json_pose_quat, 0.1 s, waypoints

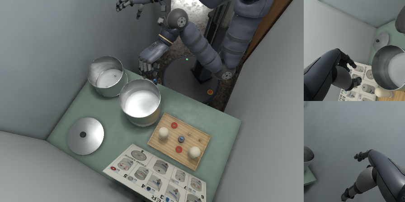R 379 -200 278, 60 -22 -77, 72 -26 64, 96, tips 15 -12 123, 23 106 124, 6 106 125, -10 40 66, -21 39 60. L 460 219 357, 26 45 -85, -97 12 -23, 16, tips 15 -25 124, 15 -69 126, 6 -43 74, -10 -40 66, -22 -39 59. Base. Camera 578 550 995, -11 -33 -94, -89 46 -6
{"right": {"position": [0.379, -0.200, 0.278], "rotation": [0.280, 0.770, 0.539, 0.195], "gripper": 0.096, "thumb": [0.015, -0.012, 0.123], "index": [0.023, 0.106, 0.124], "middle": [0.006, 0.106, 0.125], "ring": [-0.010, 0.040, 0.066], "little": [-0.021, 0.039, 0.060]}, "left": {"position": [0.460, 0.219, 0.357], "rotation": [0.260, -0.658, 0.702, 0.079], "gripper": 0.016, "thumb": [0.015, -0.025, 0.124], "index": [0.015, -0.069, 0.126], "middle": [0.006, -0.043, 0.074], "ring": [-0.010, -0.040, 0.066], "little": [-0.022, -0.039, 0.059]}, "base": [0.000, 0.000, 0.000]}

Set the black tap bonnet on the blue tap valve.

{"right": {"rotation": [0.279, 0.769, 0.541, 0.198]}, "left": {"position": [0.460, 0.219, 0.358], "rotation": [0.258, -0.659, 0.702, 0.078], "middle": [0.006, -0.043, 0.073], "ring": [-0.010, -0.041, 0.066], "little": [-0.022, -0.039, 0.060]}}
